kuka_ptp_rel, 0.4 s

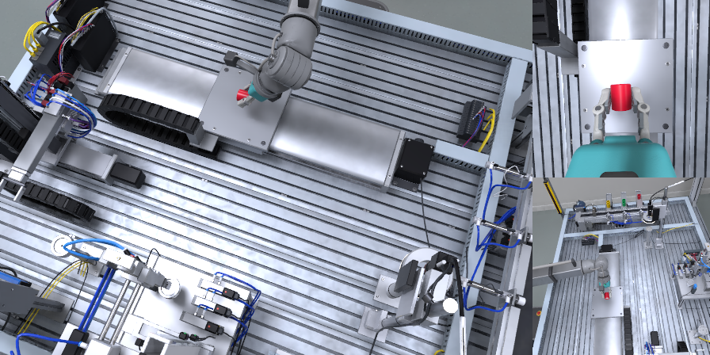R joints 82 127 127 -33 -93 95, 40 -730 931, -55 -1 -84, -2 100 0, 26. Torso joints 595. Camera 312 -1224 1877, -15 32 -94, 94 35 -3

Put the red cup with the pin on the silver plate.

PTP_REL {A1 -0.03, A2 -2.3, A3 -2.3, A4 0.09, A5 -0.56, A6 1.06}
GRIP(0.1)
